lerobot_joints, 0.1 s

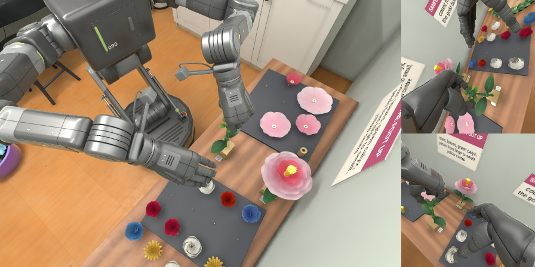R joints -61 145 75 76 116 -51 19, 624 -102 224, -14 31 -94, 91 41 0, 96, tips 15 -12 123, 21 106 124, 4 106 125, -13 107 122, -28 104 102. L joints 96 19 -65 81 61 -90 27, 606 55 198, -4 17 -99, -90 42 10, 9, tips 16 -30 124, 16 -63 125, 7 -45 62, -10 -43 56, -22 -42 51. Torso joints 198. Base. Camera 806 -193 747, -38 26 -89, 64 77 -5
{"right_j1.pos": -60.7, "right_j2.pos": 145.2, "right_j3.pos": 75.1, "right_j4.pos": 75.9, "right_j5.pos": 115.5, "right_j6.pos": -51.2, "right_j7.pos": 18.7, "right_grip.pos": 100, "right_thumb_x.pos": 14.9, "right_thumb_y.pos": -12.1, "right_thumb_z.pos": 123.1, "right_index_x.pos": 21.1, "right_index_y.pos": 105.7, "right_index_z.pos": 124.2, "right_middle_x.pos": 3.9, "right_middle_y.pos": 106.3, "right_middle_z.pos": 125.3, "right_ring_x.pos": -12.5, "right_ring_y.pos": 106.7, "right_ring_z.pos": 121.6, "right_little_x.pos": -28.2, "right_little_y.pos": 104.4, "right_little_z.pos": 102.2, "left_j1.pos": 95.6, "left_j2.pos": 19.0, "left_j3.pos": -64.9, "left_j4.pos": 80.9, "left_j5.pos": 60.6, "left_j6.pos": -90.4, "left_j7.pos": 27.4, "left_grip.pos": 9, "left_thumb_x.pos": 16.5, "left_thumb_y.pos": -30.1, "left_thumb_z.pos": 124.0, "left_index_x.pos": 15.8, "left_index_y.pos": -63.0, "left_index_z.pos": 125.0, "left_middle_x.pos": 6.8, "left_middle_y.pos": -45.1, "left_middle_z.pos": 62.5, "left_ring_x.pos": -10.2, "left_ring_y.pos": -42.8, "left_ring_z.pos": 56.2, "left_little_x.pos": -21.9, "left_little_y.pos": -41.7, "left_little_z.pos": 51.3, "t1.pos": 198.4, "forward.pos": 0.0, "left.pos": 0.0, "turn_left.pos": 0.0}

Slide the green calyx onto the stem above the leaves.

{"right_j1.pos": -60.8, "right_j2.pos": 145.2, "right_j3.pos": 75.1, "right_j4.pos": 75.9, "right_j5.pos": 115.5, "right_j6.pos": -51.1, "right_j7.pos": 18.7, "right_grip.pos": 100, "right_thumb_x.pos": 14.9, "right_thumb_y.pos": -12.0, "right_thumb_z.pos": 123.1, "right_index_x.pos": 21.1, "right_index_y.pos": 105.6, "right_index_z.pos": 124.3, "right_middle_x.pos": 3.9, "right_middle_y.pos": 106.3, "right_middle_z.pos": 125.3, "right_ring_x.pos": -12.6, "right_ring_y.pos": 106.7, "right_ring_z.pos": 121.6, "right_little_x.pos": -28.2, "right_little_y.pos": 104.3, "right_little_z.pos": 102.2, "left_j1.pos": 95.0, "left_j2.pos": 19.1, "left_j3.pos": -65.2, "left_j4.pos": 81.2, "left_j5.pos": 60.1, "left_j6.pos": -89.9, "left_j7.pos": 27.6, "left_grip.pos": 0, "left_thumb_x.pos": 17.3, "left_thumb_y.pos": -38.0, "left_thumb_z.pos": 122.0, "left_index_x.pos": 16.1, "left_index_y.pos": -57.1, "left_index_z.pos": 123.9, "left_middle_x.pos": 6.8, "left_middle_y.pos": -45.1, "left_middle_z.pos": 62.4, "left_ring_x.pos": -10.6, "left_ring_y.pos": -42.3, "left_ring_z.pos": 55.7, "left_little_x.pos": -21.2, "left_little_y.pos": -40.8, "left_little_z.pos": 51.9, "t1.pos": 198.4, "forward.pos": -0.1, "left.pos": 0.2, "turn_left.pos": 0.0}
